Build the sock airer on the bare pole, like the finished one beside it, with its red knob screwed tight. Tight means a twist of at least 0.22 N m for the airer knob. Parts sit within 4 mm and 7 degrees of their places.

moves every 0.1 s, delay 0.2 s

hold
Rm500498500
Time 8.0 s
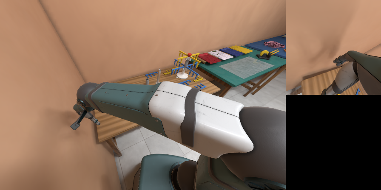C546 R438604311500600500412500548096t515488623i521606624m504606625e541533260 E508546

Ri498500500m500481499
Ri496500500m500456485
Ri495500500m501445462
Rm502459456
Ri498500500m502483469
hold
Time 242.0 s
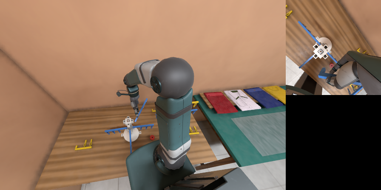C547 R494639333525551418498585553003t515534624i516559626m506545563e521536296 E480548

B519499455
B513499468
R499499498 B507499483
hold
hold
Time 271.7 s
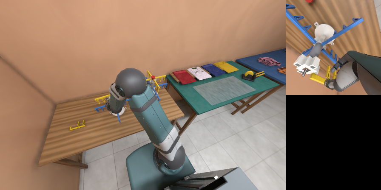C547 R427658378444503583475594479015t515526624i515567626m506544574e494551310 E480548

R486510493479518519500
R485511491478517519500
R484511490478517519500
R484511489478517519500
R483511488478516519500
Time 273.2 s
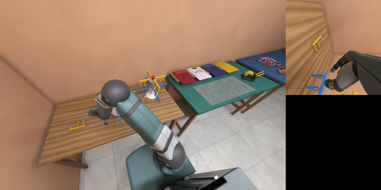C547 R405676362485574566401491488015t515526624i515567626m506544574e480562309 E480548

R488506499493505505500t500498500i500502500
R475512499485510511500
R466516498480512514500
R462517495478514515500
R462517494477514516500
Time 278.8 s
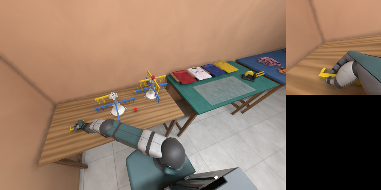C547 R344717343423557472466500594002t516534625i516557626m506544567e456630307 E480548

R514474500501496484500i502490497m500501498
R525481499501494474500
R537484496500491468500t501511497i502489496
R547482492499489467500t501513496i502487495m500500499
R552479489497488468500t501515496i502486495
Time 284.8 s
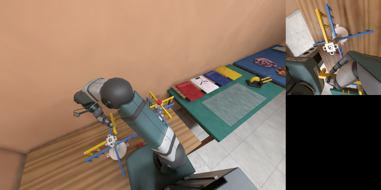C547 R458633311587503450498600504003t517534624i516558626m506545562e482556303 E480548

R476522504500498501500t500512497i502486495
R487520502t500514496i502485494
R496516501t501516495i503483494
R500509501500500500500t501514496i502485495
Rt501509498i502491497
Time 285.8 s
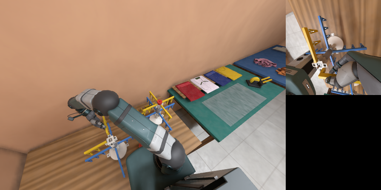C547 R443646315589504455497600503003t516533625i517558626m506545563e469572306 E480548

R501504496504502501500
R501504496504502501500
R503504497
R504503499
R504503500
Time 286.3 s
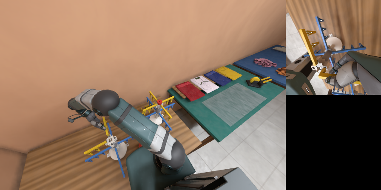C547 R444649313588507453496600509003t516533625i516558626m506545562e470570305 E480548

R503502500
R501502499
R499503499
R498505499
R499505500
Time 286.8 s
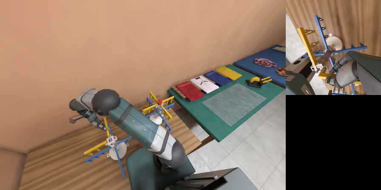C547 R445650313587508452496600509003t516533625i516558626m506545562e470569305 E480548

Rt502511497i502490497
Rt502509497i501492497
hold
Ri501491497
R500500500t501508498
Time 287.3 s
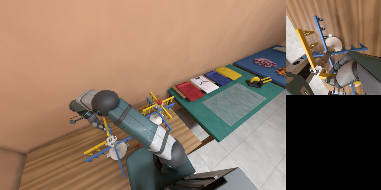C547 R444652312588508452496599509003t516534625i516558626m506545562e470571305 E480548

R499503500
R499506500
R499507501
R500507501
R500506500
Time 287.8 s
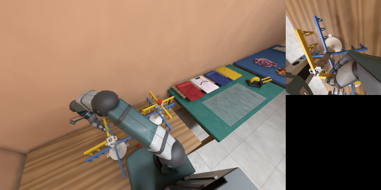C547 R444653312588508452496599509003t516533625i516558626m506545563e469572305 E480548

R500505500
R500503500
hold
hold
Rt501507498i501494498
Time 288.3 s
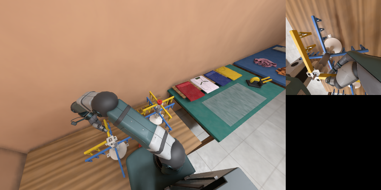C547 R444656313588508452496600509003t516533625i516558626m506545563e468573306 E480548

Rt500502499i500498499
Rt500499500i500501500
Rt500497500i499503500
Rt500495500i499505500
Rt500492500i499510500m500499505
Rt500495500i500507500m500499504
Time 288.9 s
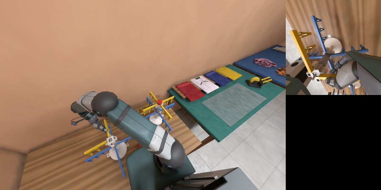C547 R444656313588508452496599509006t516532625i516560626m506545563e468573306 E480548

Rt500498500m500499507
Rm500500504
Ri500499500m500501504
Rm500500502
Rm500500502
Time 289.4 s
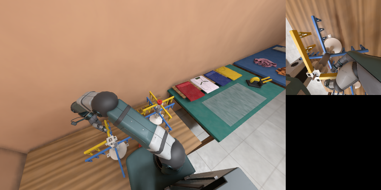C547 R444656313588508452496599509016t516526625i515568626m507544569e468573306 E480548

Rm500500502
Rm500500502
R499500501
R493499504m500500502
R486498508
R479495512500500502500
R476488513500498506500
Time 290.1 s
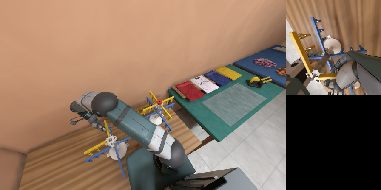C547 R442656314588508452496599509015t516526625i515567626m507544574e468574306 E480548

R481470509501494516500
R488452504503489525500
R496442500504486530500
R501441500506484531500
R508442506508485531500
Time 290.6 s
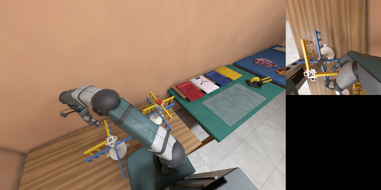C547 R432641319587533463468594510015t516526625i515567626m507544574e471568304 E480548

R517444515510487530500
R529455530510494525500
R537468543510501519500
R540482549508508513500
R543492550506512508500
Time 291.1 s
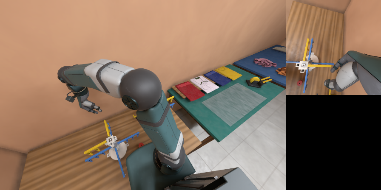C547 R440616329562577488423563512015t516526625i515567626m507544574e502540292 E480548

R547498549504514504500
R551501547503515503500
R554502544503515502500
R557502540503516502500
R560502536504516502500
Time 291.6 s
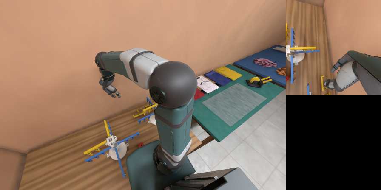C547 R464613354549586484422551536015t516526625i515567626m507544574e519535290 E480548

R563502533504516502500
R566502528504516501500
R567502524504516501500
R568502519505516501500
R570502514505516500500
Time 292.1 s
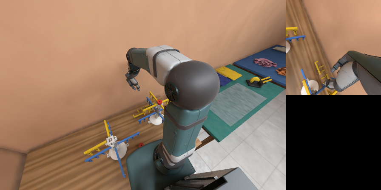C547 R496614370540589477435545561015t516526625i515567626m507544574e528533288 E480548

R572502508504516500500
R572502504504516499500
R572502499504516499500
R572503494505516499500
R571503489505517498500
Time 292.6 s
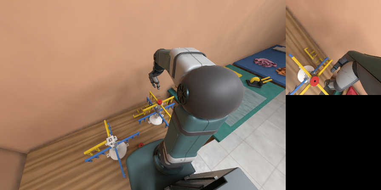C547 R531615375532591475456538581015t516526625i515567626m507544574e533532282 E480548

R570502484504517498500
R568502479504516498500
R564503476503515497500
R555502475503514497500
R546502476502512498500
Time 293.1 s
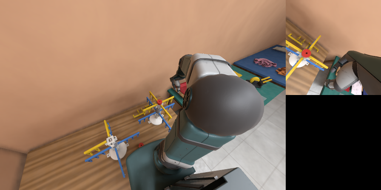C547 R565616368527593474483531594015t516526625i515567626m507544574e534532275 E480548

R536502479502510498500
R527501484501507498500
R516501490500504499500
hold
hold
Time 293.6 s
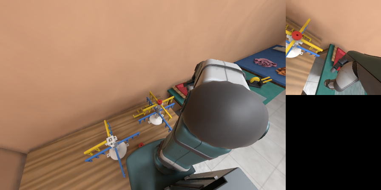C547 R583617358525593473501527596015t516526625i515567626m507544574e532532271 E480548

hold
hold
hold
B498500497
B492500487
B484500473
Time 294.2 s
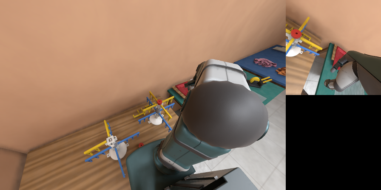C547 R584617357525593473502528596015t516526625i515567626m507544574e532532271 E480548

B475501459
R501499499 B468502447
R501500499 B462502438
B458502432
R500500499 B455503427
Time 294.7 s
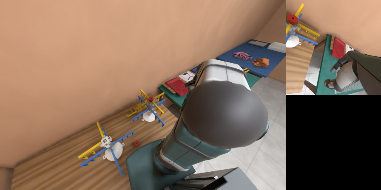C547 R585617357525593473502528596015t516526625i515567626m507544574e531532273 E480548

B455503425
B456503428
B459503433
B463502439
B469502450
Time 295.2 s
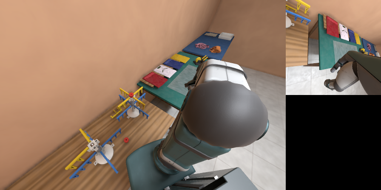C547 R584617357525593473502528596015t516526625i515567626m507544574e531532273 E480548

B477501462
R499500501 B485501476
B493501490
R499500501 B494501502
B488500515
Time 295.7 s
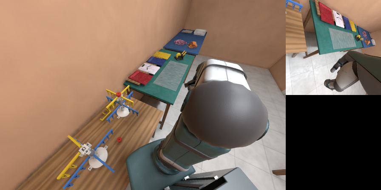C547 R584617357525593473502528596015t516526625i515567626m507544574e532532272 E480548

B476500528
R501499497 B465499539
B456499550
R499500500 B449498560
B442497567
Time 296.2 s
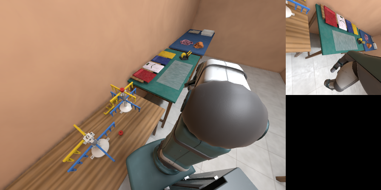C547 R584617357525593473502528596015t516526625i515567626m507544574e532532273 E480548

B437496573
B434495576
B432495577
B432495576
B434495574
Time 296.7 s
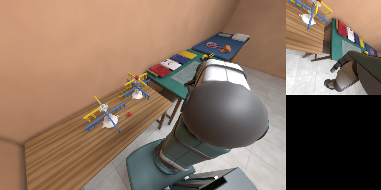C547 R584617358525593473502528596015t516526625i515567626m507544574e531532275 E480548

B437495570
B443496562
B450497554
B458497545
B467498535
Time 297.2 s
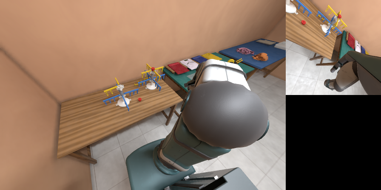C547 R584617358525593473502527596015t516526625i515567626m507544574e531532274 E480548

R500500501 B477498523
B488499511
R501501502 B498499505
B509499510
R500500501 B519499522
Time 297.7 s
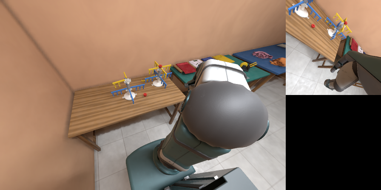C547 R584617358525593473502527596015t516526625i515567626m507544574e532532272 E480548

R499500501 B528500535
B536501547
R499500501 B544502556
B552502563
B558503569
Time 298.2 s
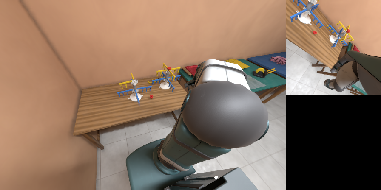C547 R584617358525593473502527596015t516526625i515567626m507544574e533532269 E480548

B563504576
R499500500 B567505580
B569505582
B570506582
B570506582
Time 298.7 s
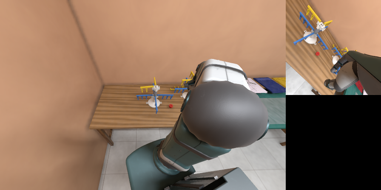C547 R584617358525593473502528596015t516526625i515567626m507544574e533532268 E480548

B568506578
B564505572
B560505567
B555504561
B548504553
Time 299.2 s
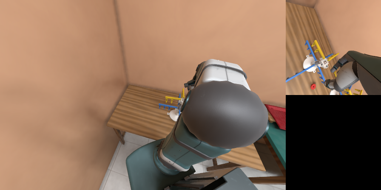C547 R584617357525593473502528596015t516526625i515567626m507544574e533532268 E480548

B540503543
B531502533
B522502522
R501500499 B513502512
hold
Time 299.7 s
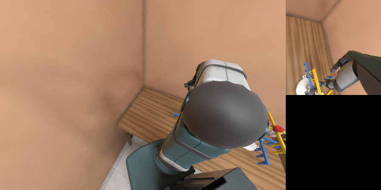C547 R584617357525593473502528596015t516526625i515567626m507544574e533532270 E480548

hold
hold
hold
hold
hold
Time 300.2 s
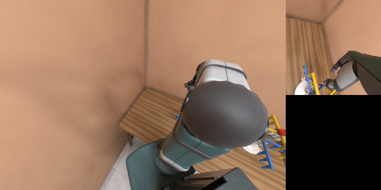C547 R584617357525593473502528596015t516526625i515567626m507544574e532532271 E480548

hold
hold
R512502508501501499500t500499500i500502500 B500500500
R524505516502502498500
R535509522502503498500
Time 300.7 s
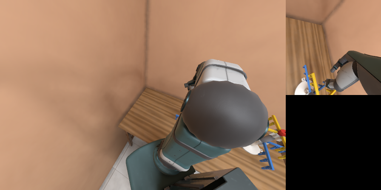C547 R585617358525593473502527596015t516526625i515567626m507544574e532532271 E480548

R542511523503504497500
R549515524503504496500
R554518524504504496500
R557522522504505495500
R558524518504505495500
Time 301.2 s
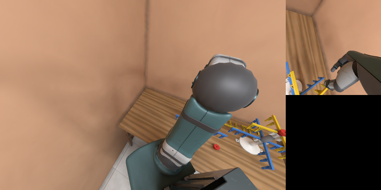C547 R606623370528593475509523597017t516525625i515569626m507544574e543533287 E480548

R558526514503505495500
R558528511503504495500
R557531507503504495500
R556533504503505495500
R556534500503505494500
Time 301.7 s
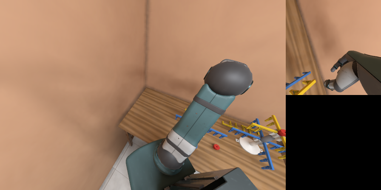C547 R636637379532592477520517597017t516525625i515569626m507544574e561542303 E480548

R555536497503504494500
R553538493502504494500
R551540490502505494500
R549541487502505494500
R548542484502505494500
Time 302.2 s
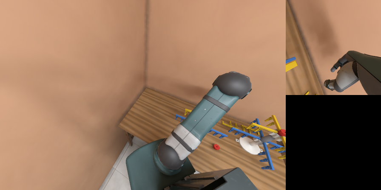C547 R665656378538590478529511595017t516525625i515569626m507544574e580557313 E480548

R545543481502505494500
R543544479501505495500
R540545476501504495500
R537545473501504494500
R531541473501504494500
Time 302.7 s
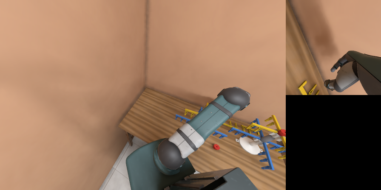C547 R690679369544587476538506592017t516525625i515569626m507544574e597576315 E480548

R525536475501504495500
R520531479501503496500
R516526482500503497500
R511519486500502498500
R507512489500501498500
